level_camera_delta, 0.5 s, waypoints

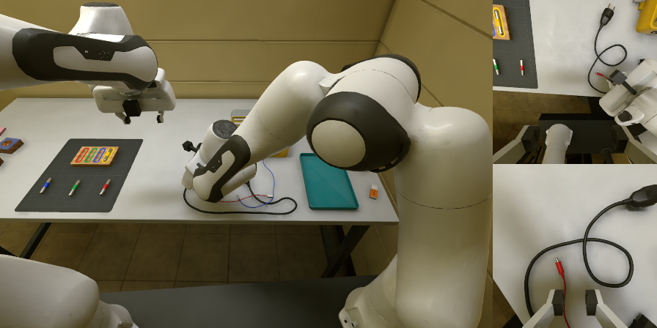R -149 651 576, -34 90 26, 59 -1 81, 24. L -294 420 578, 0 100 0, 100 0 6, 80. Camera 735, 0 72 69, 100 0 0

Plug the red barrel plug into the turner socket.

R475523486499479500500 L500500500
